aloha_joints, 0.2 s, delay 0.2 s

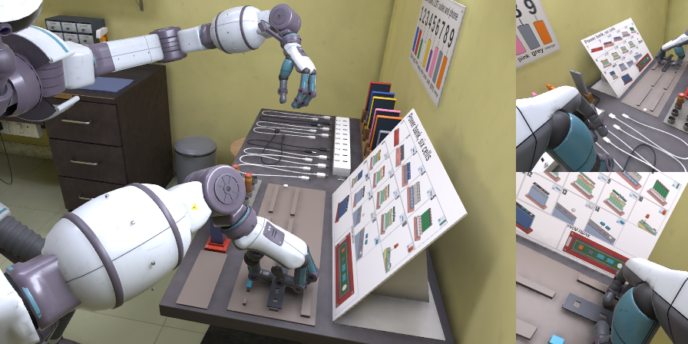R joints 117 49 -82 108 52 -72 70, 818 -156 8, 2 10 -99, 100 -8 1, 16, tips 24 33 133, 26 84 135, 9 54 93. L joints 121 71 -68 86 113 -75 -12, 757 445 170, -17 -25 -95, -84 54 1, 30, tips 21 -32 153, 30 -83 155, 6 -83 154. Torso joints 274. Base. Camera 855 -712 578, -14 86 -50, 98 18 4
[2.105, 1.238, -1.190, 1.507, 1.964, -1.308, -0.205, 0.26, 0.021, -0.032, 0.153, 0.030, -0.083, 0.155, 0.006, -0.083, 0.154, 2.037, 0.854, -1.427, 1.888, 0.908, -1.254, 1.214, 0.13, 0.024, 0.033, 0.133, 0.026, 0.084, 0.135, 0.009, 0.054, 0.093, 0.274, 0.000, 0.000, 0.000]

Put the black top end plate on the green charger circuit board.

[2.105, 1.238, -1.190, 1.507, 1.964, -1.308, -0.205, 0.26, 0.022, -0.033, 0.154, 0.030, -0.083, 0.155, 0.006, -0.084, 0.155, 2.037, 0.854, -1.427, 1.889, 0.908, -1.254, 1.214, 0.06, 0.024, 0.038, 0.133, 0.027, 0.076, 0.135, 0.009, 0.054, 0.093, 0.274, 0.000, 0.000, 0.000]
